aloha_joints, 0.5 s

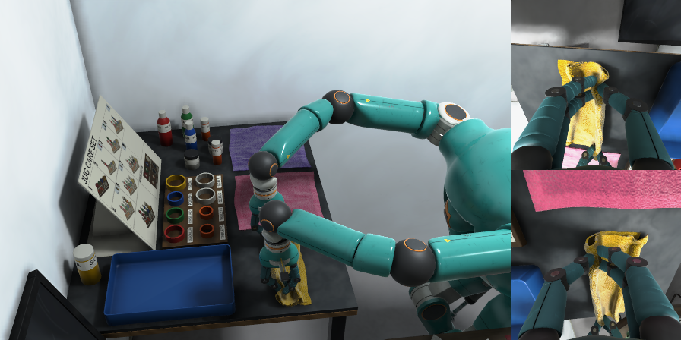R joints 134 42 -100 59 -64 85 46, 636 -90 46, -6 1 -100, -100 7 6, 0, tips 0 -8 146, 12 8 147, -12 7 148. L joints 128 41 -86 57 -76 92 39, 641 92 46, -6 0 -100, 100 -7 -6, 0, tips 0 9 147, 12 -6 147, -12 -6 147. Torso joints 306. Base. Camera 828 978 1110, -12 -78 -61, -99 17 -3
[2.228, 0.715, -1.493, 0.991, -1.319, 1.600, 0.681, 0.00, 0.000, 0.009, 0.147, 0.012, -0.006, 0.147, -0.012, -0.006, 0.147, 2.340, 0.726, -1.737, 1.032, -1.124, 1.481, 0.806, 0.00, 0.000, -0.008, 0.146, 0.012, 0.008, 0.147, -0.012, 0.007, 0.148, 0.306, 0.000, 0.000, 0.000]

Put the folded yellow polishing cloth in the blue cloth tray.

[2.304, 0.819, -1.464, 1.177, -1.305, 1.635, 0.789, 0.00, 0.000, -0.010, 0.138, 0.012, 0.006, 0.141, -0.012, 0.008, 0.141, 2.442, 0.830, -1.716, 1.234, -1.123, 1.499, 0.931, 0.00, 0.000, 0.010, 0.137, 0.012, -0.006, 0.141, -0.012, -0.007, 0.141, 0.306, 0.000, 0.000, 0.000]
